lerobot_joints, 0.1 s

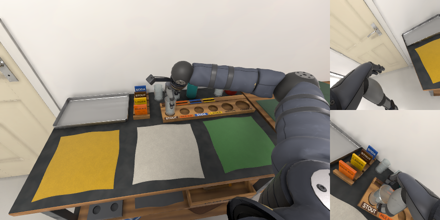R joints 84 62 -86 109 54 -77 71, 565 -309 92, -3 2 -100, 94 -33 -3, 44, tips 15 16 124, 24 74 126, 6 74 125, -10 43 56, -22 41 51. L joints 36 68 0 118 69 -99 26, 465 396 226, 0 0 -100, -100 0 0, 96, tips 15 12 123, 21 -106 124, 4 -106 125, -13 -107 122, -28 -104 102. Torso joints 606. Base. Head -29 43. Camera 123 -40 523, 64 -35 -68, -48 -88 0
{"right_j1.pos": 84.5, "right_j2.pos": 61.9, "right_j3.pos": -86.1, "right_j4.pos": 109.5, "right_j5.pos": 54.3, "right_j6.pos": -76.6, "right_j7.pos": 71.0, "right_grip.pos": 45, "right_thumb_x.pos": 15.0, "right_thumb_y.pos": 15.6, "right_thumb_z.pos": 124.5, "right_index_x.pos": 23.5, "right_index_y.pos": 74.1, "right_index_z.pos": 125.8, "right_middle_x.pos": 6.3, "right_middle_y.pos": 74.4, "right_middle_z.pos": 125.1, "right_ring_x.pos": -10.0, "right_ring_y.pos": 42.5, "right_ring_z.pos": 56.0, "right_little_x.pos": -21.6, "right_little_y.pos": 41.4, "right_little_z.pos": 50.8, "left_j1.pos": 35.6, "left_j2.pos": 67.6, "left_j3.pos": 0.1, "left_j4.pos": 118.3, "left_j5.pos": 69.5, "left_j6.pos": -99.2, "left_j7.pos": 26.3, "left_grip.pos": 100, "left_thumb_x.pos": 15.0, "left_thumb_y.pos": 12.0, "left_thumb_z.pos": 123.1, "left_index_x.pos": 21.1, "left_index_y.pos": -105.7, "left_index_z.pos": 124.2, "left_middle_x.pos": 4.0, "left_middle_y.pos": -106.2, "left_middle_z.pos": 125.3, "left_ring_x.pos": -12.6, "left_ring_y.pos": -106.9, "left_ring_z.pos": 121.5, "left_little_x.pos": -28.2, "left_little_y.pos": -104.4, "left_little_z.pos": 102.2, "t1.pos": 606.5, "forward.pos": 0.0, "left.pos": 0.0, "turn_left.pos": 0.0, "pan.pos": -28.7, "tilt.pos": 43.1}

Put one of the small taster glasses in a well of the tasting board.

{"right_j1.pos": 84.3, "right_j2.pos": 61.9, "right_j3.pos": -86.1, "right_j4.pos": 109.4, "right_j5.pos": 54.2, "right_j6.pos": -76.4, "right_j7.pos": 71.0, "right_grip.pos": 30, "right_thumb_x.pos": 16.2, "right_thumb_y.pos": 30.6, "right_thumb_z.pos": 122.4, "right_index_x.pos": 22.5, "right_index_y.pos": 66.4, "right_index_z.pos": 124.5, "right_middle_x.pos": 6.1, "right_middle_y.pos": 66.5, "right_middle_z.pos": 123.0, "right_ring_x.pos": -10.5, "right_ring_y.pos": 42.0, "right_ring_z.pos": 56.6, "right_little_x.pos": -21.3, "right_little_y.pos": 41.4, "right_little_z.pos": 50.7, "left_j1.pos": 35.6, "left_j2.pos": 67.6, "left_j3.pos": 0.1, "left_j4.pos": 118.3, "left_j5.pos": 69.5, "left_j6.pos": -99.2, "left_j7.pos": 26.3, "left_grip.pos": 100, "left_thumb_x.pos": 15.0, "left_thumb_y.pos": 12.0, "left_thumb_z.pos": 123.1, "left_index_x.pos": 21.1, "left_index_y.pos": -105.7, "left_index_z.pos": 124.2, "left_middle_x.pos": 4.0, "left_middle_y.pos": -106.2, "left_middle_z.pos": 125.3, "left_ring_x.pos": -12.6, "left_ring_y.pos": -106.9, "left_ring_z.pos": 121.5, "left_little_x.pos": -28.2, "left_little_y.pos": -104.4, "left_little_z.pos": 102.2, "t1.pos": 606.5, "forward.pos": 0.0, "left.pos": 0.0, "turn_left.pos": 0.0, "pan.pos": -28.6, "tilt.pos": 43.1}
